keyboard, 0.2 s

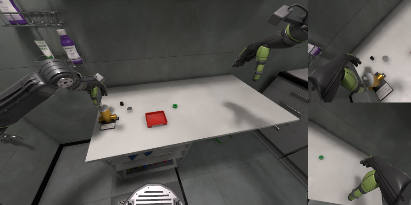R 355 187 377, 0 100 0, -2 0 100, 96, tips 15 -12 123, 21 106 124, 4 106 125, -13 107 122, -28 104 102. L -262 339 379, -1 100 1, 0 1 -100, 69, tips 15 -5 124, 24 -89 126, 6 -88 125, -10 -40 66, -21 -39 59. Camera 493, 0 69 72, 100 0 0

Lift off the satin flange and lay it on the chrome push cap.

L> a3 f25 s11
